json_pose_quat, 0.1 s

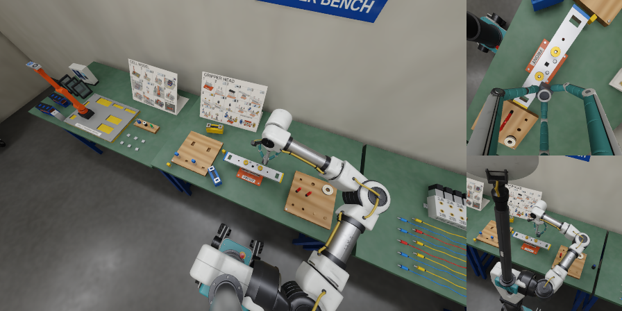R 544 36 186, 0 0 -100, 100 6 0, 29, tips 0 -19 199, 19 11 199, -19 11 199. Base. Camera 114 21 974, 43 20 -88, 41 -91 0
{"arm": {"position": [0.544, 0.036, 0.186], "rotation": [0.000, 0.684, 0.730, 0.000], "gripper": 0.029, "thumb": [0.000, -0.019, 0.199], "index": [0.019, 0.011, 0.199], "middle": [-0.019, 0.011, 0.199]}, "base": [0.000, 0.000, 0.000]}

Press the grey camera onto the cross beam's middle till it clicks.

{"arm": {"position": [0.529, 0.068, 0.180], "rotation": [-0.002, 0.696, 0.718, 0.000], "gripper": 0.015, "thumb": [0.000, -0.013, 0.197], "index": [0.007, 0.006, 0.195], "middle": [-0.007, 0.006, 0.196]}}
